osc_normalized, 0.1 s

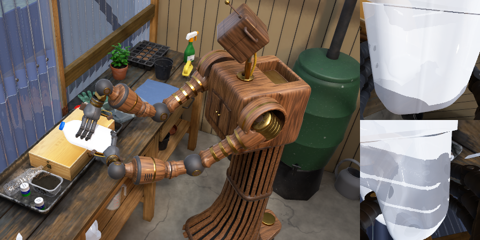R 771 -135 282, 49 12 -86, 11 97 20, 62, tips 0 -43 144, 23 37 146, 0 37 147, -23 37 146. L 667 -109 203, -6 -98 -20, -51 -15 85, 106, tips 0 64 145, 23 -60 147, 0 -60 147, -23 -60 147. Camera 1011 1362 1504, -35 -72 -60, -92 38 8

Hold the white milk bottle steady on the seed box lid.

[0.000, 0.000, 0.000, 0.000, 0.000, 0.000, 0.26, 0.000, 0.000, 0.000, 0.000, 0.000, 0.000, 0.000, 0.000, 0.000, 0.000, 0.000, 0.000, 0.000, 0.000, 0.000, 0.000, 0.000, 0.000, -0.66, 0.000, 0.000, 0.000, 0.000, -0.029, -0.001, 0.000, 0.000, 0.000, 0.000, 0.017, 0.000]
